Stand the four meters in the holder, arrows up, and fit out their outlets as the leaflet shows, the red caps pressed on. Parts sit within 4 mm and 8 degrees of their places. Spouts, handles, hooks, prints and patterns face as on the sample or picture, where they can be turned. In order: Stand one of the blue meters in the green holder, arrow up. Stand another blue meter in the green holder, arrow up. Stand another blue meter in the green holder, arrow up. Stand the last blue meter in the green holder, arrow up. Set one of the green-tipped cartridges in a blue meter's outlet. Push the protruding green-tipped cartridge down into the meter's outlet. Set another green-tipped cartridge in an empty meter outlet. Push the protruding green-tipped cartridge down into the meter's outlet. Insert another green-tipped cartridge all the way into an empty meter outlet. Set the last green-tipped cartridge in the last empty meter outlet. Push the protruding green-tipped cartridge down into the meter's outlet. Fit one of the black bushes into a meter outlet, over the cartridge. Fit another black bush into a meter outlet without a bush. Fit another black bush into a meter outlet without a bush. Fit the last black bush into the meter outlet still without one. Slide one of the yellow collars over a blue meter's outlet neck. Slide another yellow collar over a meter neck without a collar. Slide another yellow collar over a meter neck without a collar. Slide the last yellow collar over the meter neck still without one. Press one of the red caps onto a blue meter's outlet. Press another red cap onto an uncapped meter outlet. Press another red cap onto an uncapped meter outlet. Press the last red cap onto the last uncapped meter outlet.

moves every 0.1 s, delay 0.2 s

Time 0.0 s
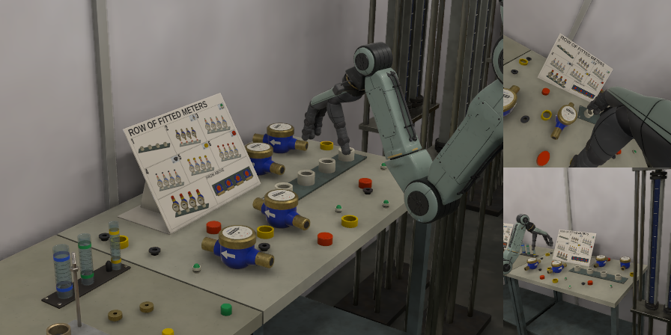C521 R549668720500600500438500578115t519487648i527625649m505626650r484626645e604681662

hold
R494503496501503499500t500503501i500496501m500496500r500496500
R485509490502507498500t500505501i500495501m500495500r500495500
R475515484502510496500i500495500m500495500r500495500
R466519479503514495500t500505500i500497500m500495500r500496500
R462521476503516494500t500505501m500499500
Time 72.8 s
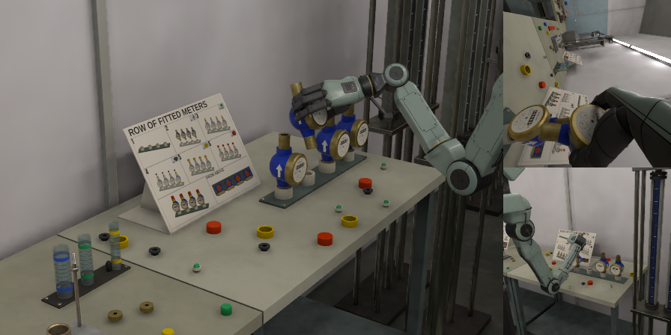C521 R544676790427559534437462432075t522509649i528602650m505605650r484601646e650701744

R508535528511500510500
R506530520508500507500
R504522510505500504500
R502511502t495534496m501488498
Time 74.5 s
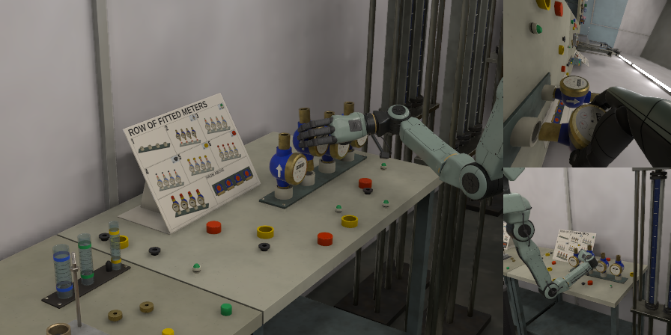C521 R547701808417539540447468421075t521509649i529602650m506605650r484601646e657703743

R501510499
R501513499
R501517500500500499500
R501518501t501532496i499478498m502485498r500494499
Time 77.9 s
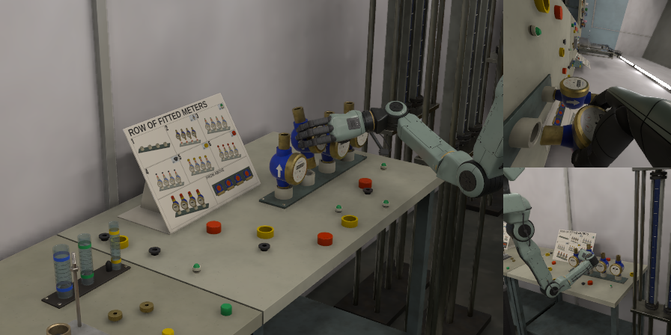C521 R546700808417542538448469420073t518511648i530601650m506607650r484601645e656702744

R502498498501501504500
R502499498500502506500
R503500498500503507500
R503500498500504508500
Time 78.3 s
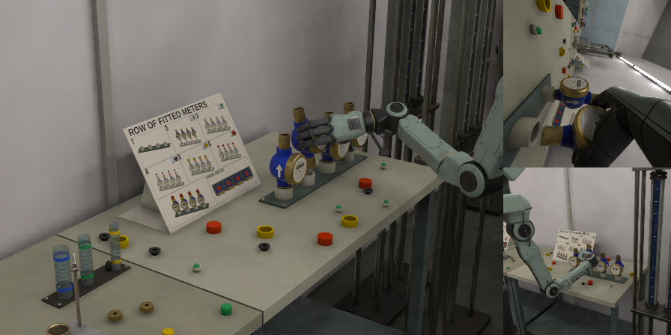C521 R547701808417539539448469420073t517511648i530601650m506607650r484601645e656702743

R503501497500504508500
R503501497501503508500
R503501498501503507500
R502500499501503506500
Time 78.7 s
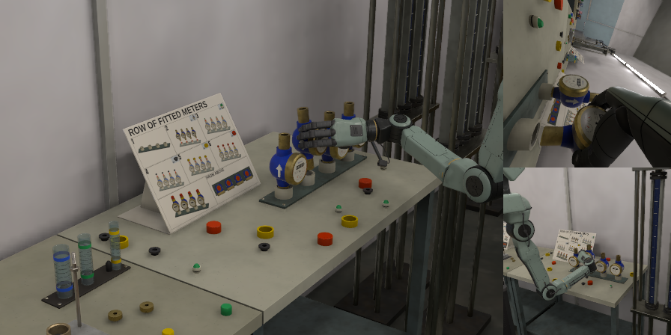C521 R547702808415530543448462423073t517511648i530601650m506606650r484601645e659704739

Rt493533495r501496500
hold
R502496499
hold
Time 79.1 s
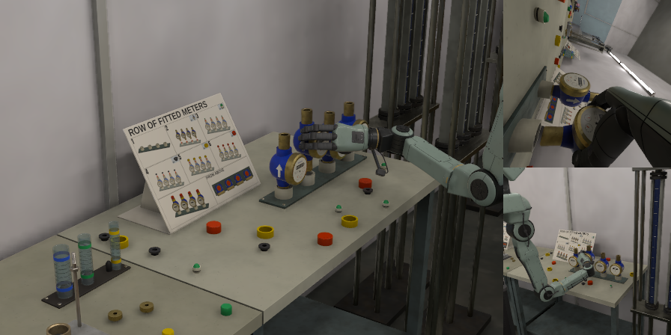C521 R548703807414523546448459425073t517511648i530601650m506606650r484601645e661705736

hold
hold
hold
R500503499499500501500
R500509499498500501500
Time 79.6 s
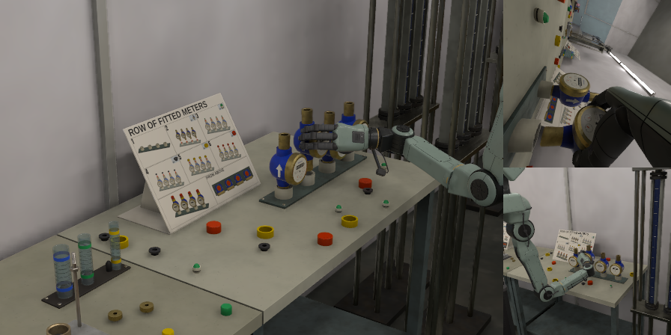C521 R548703807414523546448459425073t516511648i530601650m506606650r484601645e661705736

R501512499498500500500
R501511499499500498500
R501510499498500497500
R501509499497500496500
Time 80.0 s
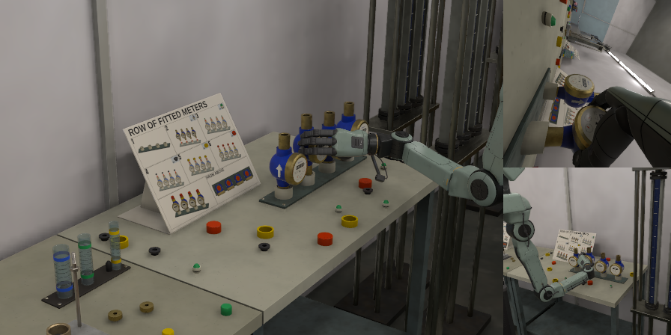C521 R547708807414524546448457426073t516511648i530600650m506606650r484601646e661705736

R502507499498500496500
R503504499499500497500
R503501499499500498500
hold
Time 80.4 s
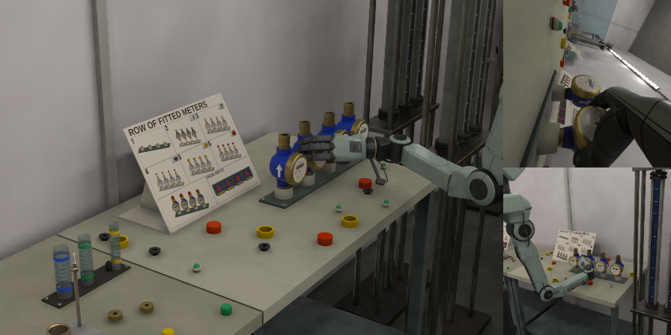C521 R547713807416529545447457427073t515511648i530600650m506607650r484601645e661704736

hold
Rt497533496r501496500
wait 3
R505499498
R507499497500501500500
hold
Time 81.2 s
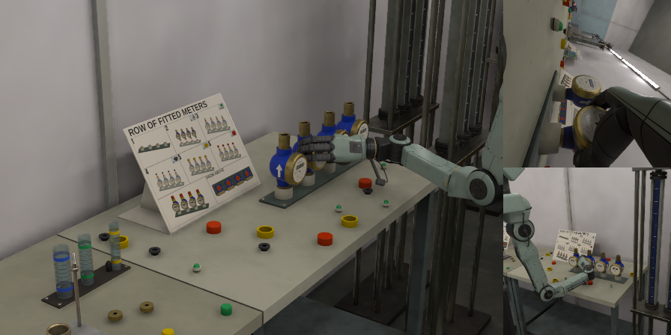C521 R547713807416530544447456428074t515511648i530600650m505607650r484602645e661704736

R505498498500500499500t498533496
hold
hold
hold
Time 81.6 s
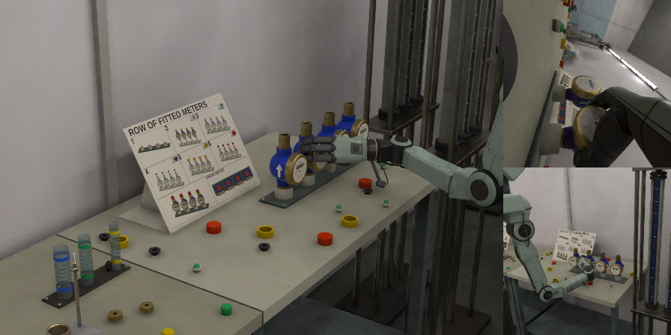C521 R548713807415528545447455428074t515511648i530600650m505607650r484602645e661705736

hold
Rt499533496
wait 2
R503499499t499517499i499492500m500494499r500498500
R503498499t499500500i500499500m500499500r500500501
Rt500499500i500501500m500501500r500501500
Rt499500500
Ri499500500m500501500r500502499
